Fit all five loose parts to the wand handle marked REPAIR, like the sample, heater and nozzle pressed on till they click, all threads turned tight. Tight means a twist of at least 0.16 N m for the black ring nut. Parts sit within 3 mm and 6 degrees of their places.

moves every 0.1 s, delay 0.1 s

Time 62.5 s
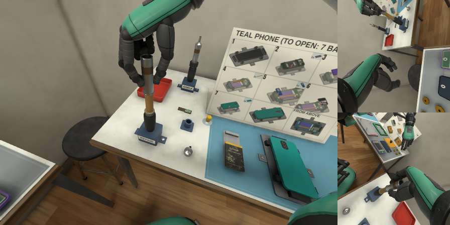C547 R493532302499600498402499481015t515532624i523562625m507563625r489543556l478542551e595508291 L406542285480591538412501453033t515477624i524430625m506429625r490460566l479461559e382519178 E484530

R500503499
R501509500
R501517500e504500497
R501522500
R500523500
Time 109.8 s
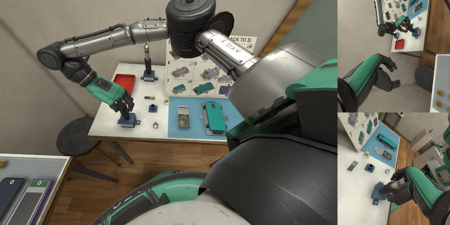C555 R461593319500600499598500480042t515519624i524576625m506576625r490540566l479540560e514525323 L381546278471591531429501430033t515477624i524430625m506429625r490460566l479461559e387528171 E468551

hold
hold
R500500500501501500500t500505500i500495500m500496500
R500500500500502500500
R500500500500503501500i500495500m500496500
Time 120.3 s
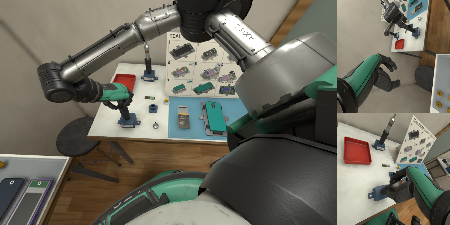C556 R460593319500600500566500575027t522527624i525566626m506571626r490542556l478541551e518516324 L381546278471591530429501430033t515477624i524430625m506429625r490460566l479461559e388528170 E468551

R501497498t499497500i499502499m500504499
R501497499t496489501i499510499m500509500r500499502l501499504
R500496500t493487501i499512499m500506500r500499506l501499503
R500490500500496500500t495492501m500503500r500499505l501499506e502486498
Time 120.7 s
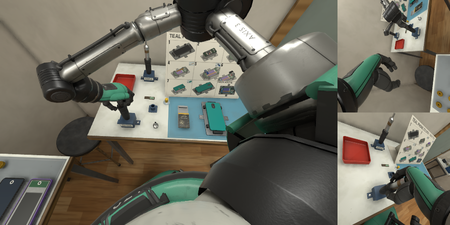C556 R461593318500600500566500575036t521523624i524571625m506576626r490542556l478541552e518516324 L381546278471591531429501430033t515477624i524430625m506429625r490460566l479461559e387528170 E468551

R500481501500491500500i500502500e503475496
R501470500500487499500r500500502l501499504e511468496
R501461501500486499500t499501500r500500502l500500502e514467495
R502458500500486500500r500500502e517465493
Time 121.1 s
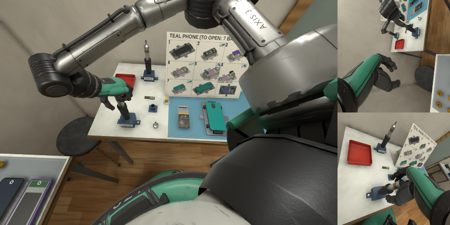C556 R461586319500600500558500582050t516515625i524580625m506579626r490541562l478539558e520508323 L381546278471591531429501430033t515477624i524430625m506429625r490460566l479461559e387528170 E468551

R501462501500486500500r500500502l500500501e517469493
R501473500500487500500r500500502
R501485501500488499500r500500502
R502494502500487499500
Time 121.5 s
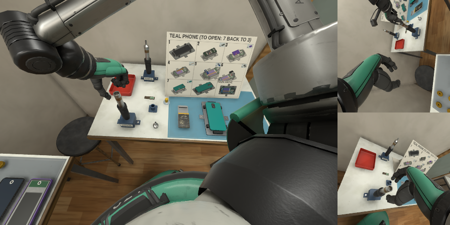C556 R461571319500600500541500591049t515515624i524579625m506579626r490541564l478539559e527496321 L381546278471591531429501430033t515477624i524430625m506429625r490460566l479461559e387528171 E468551

R503495504500484499500
R506496505500481500500
R507498505499480500500
R509501505499479500500
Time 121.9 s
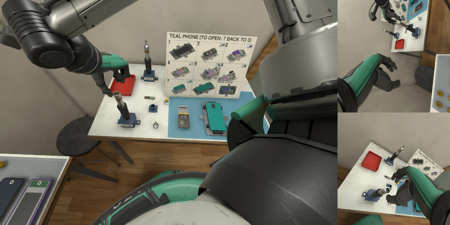C556 R462569320501600500520500598049t515515624i524579625m506579626r490541566l478539560e534495322 L381546278471591531429501430033t515477624i524430625m506429625r490460566l479461559e387528170 E468551

R509502506500479500500
R509504507500479500500
R510505507500480499500
R511507507499480499500
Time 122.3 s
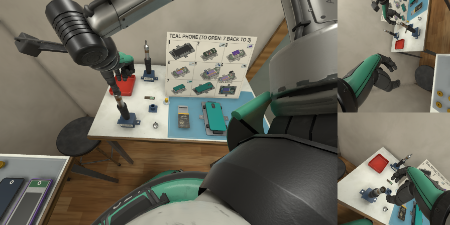C556 R466569322500600500490500600049t515515624i524579625m506579626r490541566l478539560e545496325 L381546278471591531429501430033t515477624i524430625m506429625r490460566l479461559e387528170 E468551

R511508507499480500500
R511510506499479500500
R511511506500479500500
R512513506500480500500
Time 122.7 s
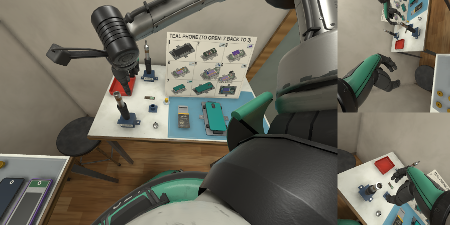C556 R470573325501600499462501593049t515515624i524579625m506579626r490541566l478539560e558501326 L381546278471591531429501430033t515477624i524430625m506429625r490460566l479461559e387528170 E468551

R512515505500480500500
R513517503499479500500
R512517503499479500500
R513518502500480500500e527513493
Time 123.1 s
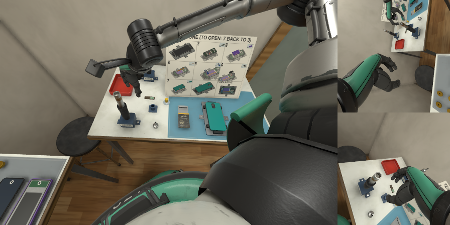C556 R475579327501600499437502578049t515515624i524579625m506579626r490541566l478539560e571507325 L381546278471591531429501430033t515477624i524430625m506429625r490460566l479461559e387528170 E468551

R513519500500480501500e527516492
R513519498500479501500e527523492
R513519497499479500500e526522492
R514518495500479500500e522519491
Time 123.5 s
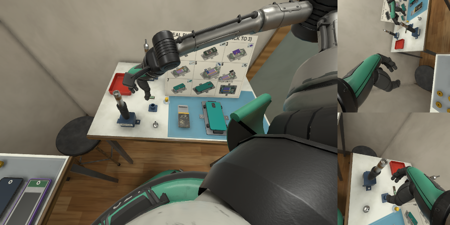C556 R480585327501600499418501557049t515515624i524579625m506579626r490541566l478539560e582514322 L382545278471591531429501430033t515477624i524430625m506429625r490460566l479461559e387528170 E468551

R514518493500479500500e520518490
R514518490500479500500e517518490
R514517489500479500500e516514490
R514518487500479500500
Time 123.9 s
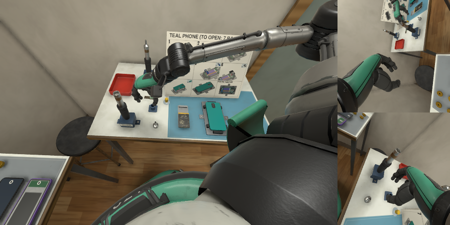C556 R485593324500600500405501530049t515515624i524579625m506579626r490541566l478539560e590522318 L382545278471591531429501430033t515477624i524430625m506429625r490460566l479461559e387528170 E468551

R513519485500479500500
R512521484500480500500e507510495
R511521485500481500500e506510496
R509521489500485500500
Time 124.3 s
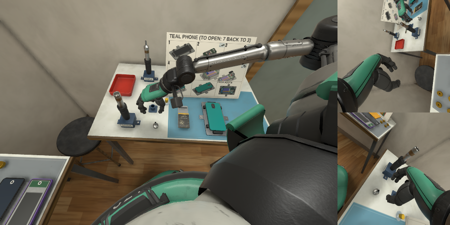C555 R490601319500600500400500502049t515515624i524579625m506579626r490541566l478539560e594526316 L381546278471591531429501430033t515477624i524430625m506429625r490460566l479461559e387528171 E468551

R506519493500489500500
R503514496499494500500
hold
R500500499500499500500
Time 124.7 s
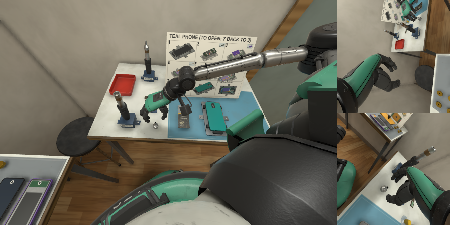C555 R493608316500600501401500487049t515515624i524579625m506579626r490541566l478539560e594529316 L381546278471591531429501430033t515477624i524430625m506429625r490460566l479461559e387528170 E468551

R500499500
hold
hold
R500500500
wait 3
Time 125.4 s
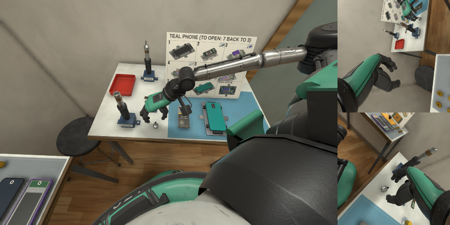C556 R493609315500600500401500485049t515515624i524579625m506579626r490541566l478539560e594529316 L381546278471591531429501430033t515477624i524430625m506429625r490460566l479461559e387528170 E468551

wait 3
R500507498t500505500i500496500m500495500
R500515496500501499500i500495500
R500522496t500501500i500499500m500499500
R500524498500500500500t500508499i500496500m500496499l501500499
R500522500t500501500i500498500m500499500l501500500e495511503
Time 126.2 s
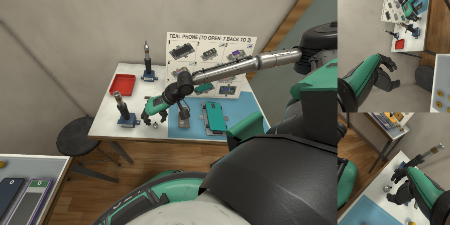C555 R493614314501600500401501486041t515519625i524575625m506575626r490541566l478539560e592530317 L381546278471591531429501430033t515477624i524430625m506429625r490460566l479461559e387528170 E468551

R501517500t500507499i500496500m500496499l500500499e497511501
R501512500t500497500i500501500m501501500l500500501
R500508500i500501500
hold
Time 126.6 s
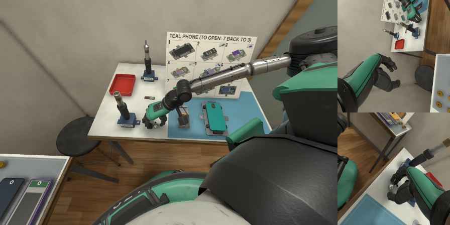C556 R493621314500600500401500486034t515524624i524572625m506572625r490541566l479539559e590533318 L381546278471591531429501430033t515477624i524430625m506429625r490460566l479461559e387528170 E468551

R500503500
Rm500501501
Ri500503501
Rt500499501
Ri500504501m499501501
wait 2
R501501500t500503500i500499500m500498500
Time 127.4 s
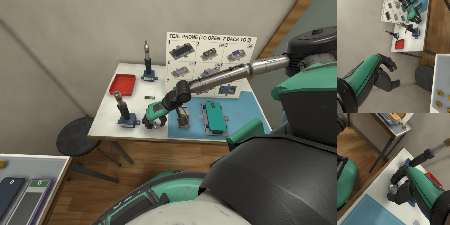C555 R493622314500600500401500486037t515521625i523572625m506573625r490541566l479539560e590533319 L381546278471591531429501430033t515477624i524430625m506429625r490460566l479461559e387528171 E468551

R501499500t500506500i500496500m500495500
hold
Rt500506500i500495500m500495500
Rt500505500i500495500m500495500
Rt500505500i500495500m500495500
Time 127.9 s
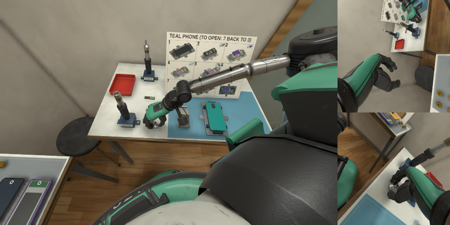C556 R493621314500600500401500486027t515526625i523568625m506568625r490541566l479539560e590533318 L381546278471591531429501430033t515477624i524430625m506429625r490460566l479461559e387528170 E468551

Rt500505500i500495500m500495500
Rt500500499i500495500m501500500
Rt500503499i500499500m500498499
Rt501513496i499496498m500494497r500500499l500500498
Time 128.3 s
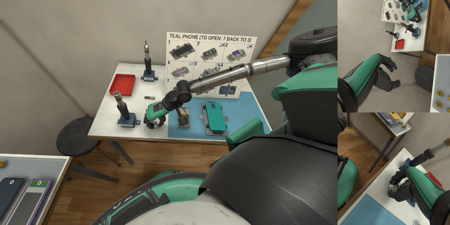C556 R493621314500600500401500486020t515529625i524563626m506565626r490541566l479539560e590533318 L381546278471591531429501430033t515477624i524430625m506429625r490460566l479461559e387528170 E468551

Rt502522493i499493497m499490496r500500497l501500497
Rt502520494i499492497
Rr500500497l501501497
R500498500i499491497m500490496r500500497
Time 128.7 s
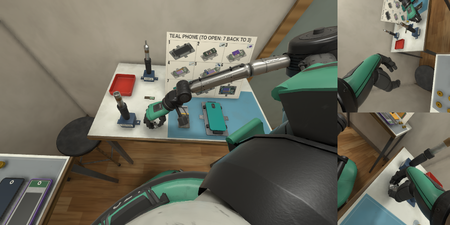C556 R493621314500600500401500486017t516532624i524563625m506564625r490541563l479539557e590533318 L381546278471591531429501430033t515477624i524430625m506429625r490460566l479461559e387528170 E468551

R500491500t501518494l501500498
R500480500500498500500r500500497l500500498
R499466500500496500500
R497454500500494500500r500501497l500500498
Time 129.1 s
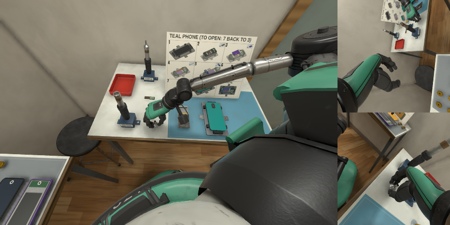C556 R493618314500600500401500485017t515532624i524563625m506564625r490540560l479540555e592532318 L381546278471591531429501430033t515477624i524430625m506429625r490460566l479461559e387528170 E468551

R494446500500492499500t501519494m500489496l500501498
R493443501499491499500t502522492i498490497m500488495r500501498
R492442501499491500500t502524491i498489497m500487495
R491442501499491500500r499501499l500501499e495484504
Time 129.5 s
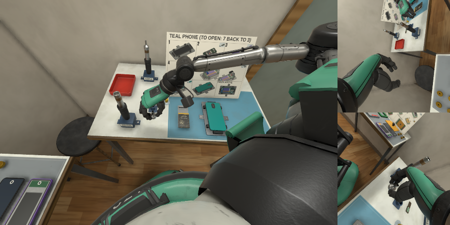C556 R491598315500600501403500475017t515532624i524562625m506564625r490541558l479540552e594528316 L381546278471591531429501430033t515477624i524430625m506429625r490460566l479461559e387528170 E468551

R491442501500491499500r499501499e491482506
R490442502500491499500i497489496l500501499e486482509
R483445502499491500500e481481511
R475452504499491500500
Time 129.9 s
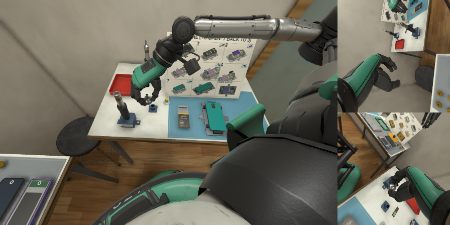C556 R487574315500600501407501463016t515532624i524562625m506564625r490542556l478542551e591522317 L381546278471591531429501430033t515477624i524430625m506429625r490460566l479461559e387528170 E468551

R461466507500491500500
R451483508500492499500
R450502508500492500500
R458515507500493500500e456499515
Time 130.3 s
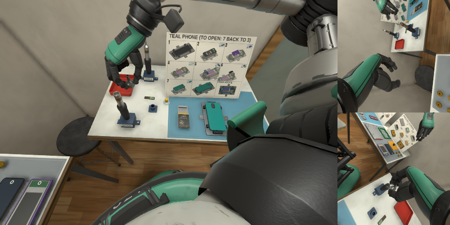C555 R473560318500600500412501452017t515532624i523562625m506564625r490542556l478542551e575515325 L381546278471591531429501430033t515477624i524430625m506429625r490460566l479461559e387528171 E468551

R475522505500495501500e472504508
R490521503500497501500e487506504
R499514501
hold
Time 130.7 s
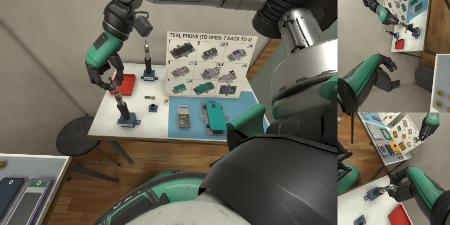C556 R462566319501600500416500445017t515532624i523562625m506564625r490542556l478542551e563515329 L382545278471591530429501430033t515477624i524430625m506429625r490460566l479461559e388528170 E468551

R501501500501500500500
hold
hold
hold
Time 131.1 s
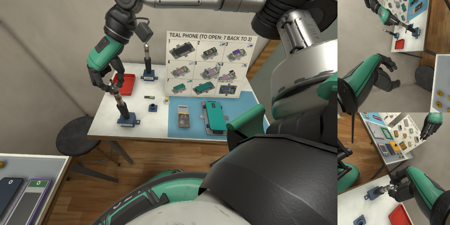C556 R462568320500600500417501445017t515532624i523562625m506564625r490542556l478542551e563515329 L382545278471591531429501430033t515477624i524430625m506429625r490460566l479461559e387528170 E468551

hold
R500503499499500501500
R500505498
R500506498500500500500
R499504498502500498500
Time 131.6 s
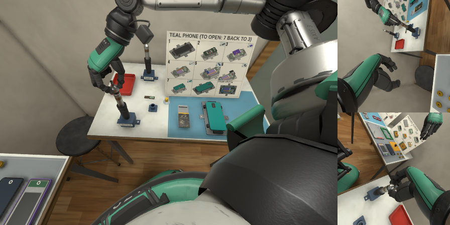C556 R462569319500600499417499445017t515532624i523562625m506564625r490542556l478542551e563516329 L382545278471591531429501430033t515477624i524430625m506429625r490460566l479461559e387528170 E468551

R498503498504500495500
R497502498505500492500
R497503498506500491500
R497503498506500492500
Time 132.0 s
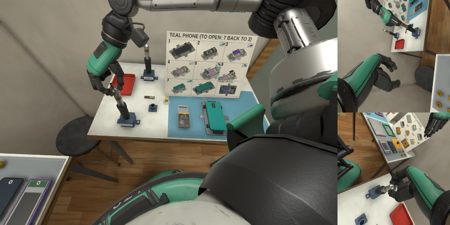C556 R461570319506600504417507445017t515532624i523562625m506564625r490542556l478542551e560514330 L382545278471591531429501430033t515477624i524430625m506429625r490460566l479461559e387528170 E468551

R499502500
R502500501
R504501502499500502500
R504501502497500505500
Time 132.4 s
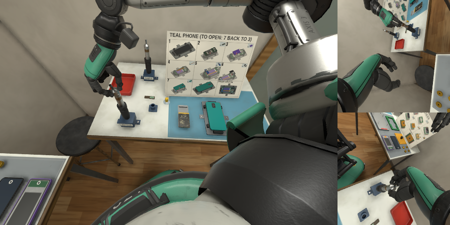C556 R461572319513599509418516445017t515532624i523562625m506564625r490542556l478542551e556512330 L382545278471591531429501430033t515477624i524430625m506429625r490460566l479461559e387528171 E468551

R503502502495500507500
R502502501494500508500e515508499
R502503501494500508500
R501502501496500506500
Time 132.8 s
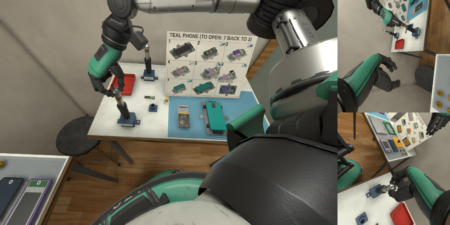C556 R461573319505600503417506445017t515532624i523563625m506564625r490542556l478542551e561516330 L382546278471591531429501430033t515477624i524430625m506429625r490460566l479461559e387528170 E468551

R501503500498500503500
R500502500499500501500
hold
hold
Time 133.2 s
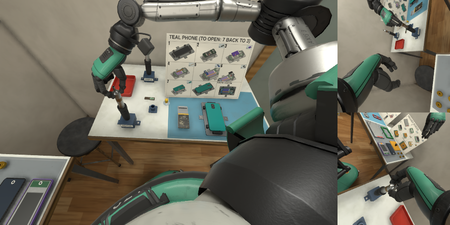C555 R461574320499600500417499445017t515532624i523562625m506564625r490542556l478542551e563519330 L381547278471591531429501430033t515477624i524430625m506429625r490460566l479461559e387528171 E468551

hold
Rt503530487i498485494m499483492r500501499
Rt503532486i498484494
R500504500m500482492
R500506500
R500508500
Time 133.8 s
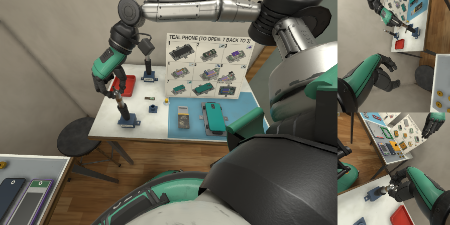C555 R461574320499600499417498445016t515532624i524562625m506564625r490543556l478542551e563519330 L381547278471591531429501430033t515477624i524430625m506429625r490460566l479461559e387528171 E468551

R500509500
R500510500
R501511500
Rt504533485
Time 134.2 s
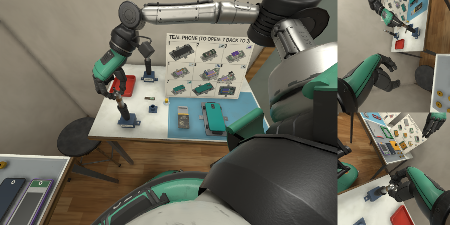C555 R461576320498600499416498445016t515532624i524561625m507564625r490543556l478542551e563520330 L381546278471591531429501430033t515477624i524430625m506429625r490460566l479461559e387528171 E468551

hold
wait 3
R500504500
R500501500
R500499500
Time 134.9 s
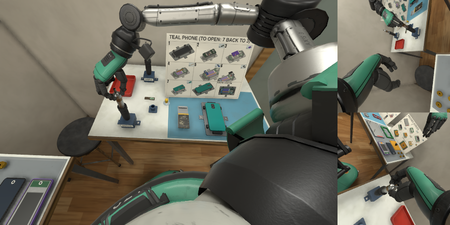C555 R461576320498600499416498445016t515532624i524561625m507564625r490543556l478542551e563520330 L381547278471591531429501430033t515477624i524430625m506429625r490460566l479461559e387528171 E468551

R500497500
hold
hold
hold
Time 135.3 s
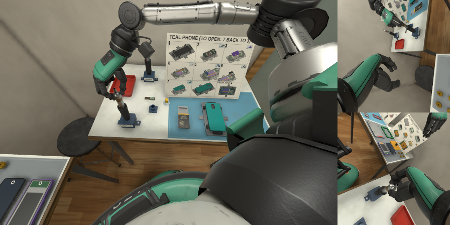C555 R461576319499600499417499445016t515532624i524562625m508564625r490543556l478542551e563520330 L381547278471591531429501430033t515477624i524430625m506429625r490460566l479461559e387528170 E468551

Rt505533485m498482491
hold
hold
hold
Rt502518494i498492497m499491496
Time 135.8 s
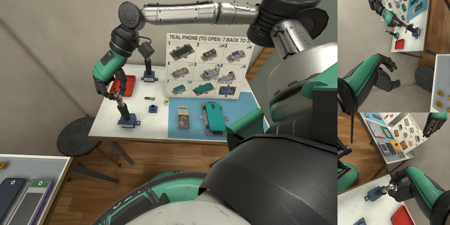C555 R461576319499600499417499445016t516532624i524562625m507564625r490543556l478542551e563520330 L381547278471591531429501430033t515477624i524430625m506429625r490460566l479461559e387528170 E468551

R501499499t499500500i500499500m500500501
Rt500499500i500501500m500501500
Rt500499500i500501500m501502500
R500498500t500499499i500502499m500502499
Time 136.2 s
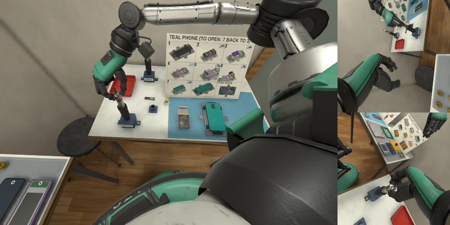C555 R461576319499600499417499445020t516529625i524563625m507565626r490543556l478542551e563520330 L381547278471591531429501430033t515477624i524430625m506429625r490460566l479461559e387528170 E468551

Rt500498500i500503500m500502500
R500498500t500491499i500509500m500508499r500498504l501498502
R500497500t500486500i500514501m500513500r500499504l501498503
R500488500t500483500i499517500m500516500r500498507l501498506
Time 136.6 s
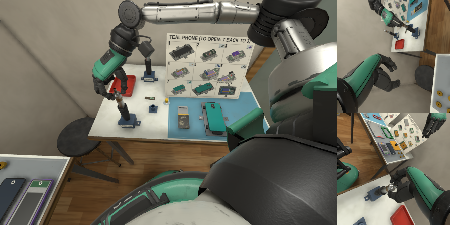C555 R461575319499600499417499445027t516526624i524567625m507569625r490542556l478541551e563520330 L381547278471591531429501430033t515477624i524430625m506429625r490460566l479461559e387528170 E468551

R501478500t499483500i499518500m499517500
R504465500503501503500i499511500m499511500r500500504e511486496
R509460502506502507500i500506500r500500502l500500502e521486492
R521471506510503511500m500501500r500500502l500500502e537496488
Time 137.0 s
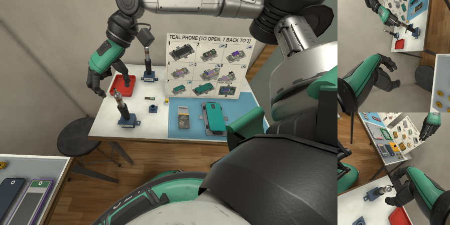C555 R462567320497600501416498445067t515507624i524588625m506588625r490541563l479539557e564517329 L381546278471591531429501430033t515477624i524430625m506429625r490460566l479461559e387528170 E468551

R532488511513503512500e550507483
R541501515513504510500r500500502l500500501e555514478
R545507518512505507500e553516473
R549511520510505505500e551518468
